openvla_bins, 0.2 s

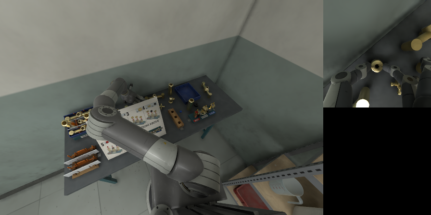R -237 -42 1017, 15 36 92, 95 21 -23, 30, tips 0 -28 175, 30 116 164, 0 25 177, -30 112 167. Camera 819, 0 -59 -80

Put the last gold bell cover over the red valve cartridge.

128 128 128 128 128 128 25 128 129 128 128 124 131 128 127 128 128 126 129
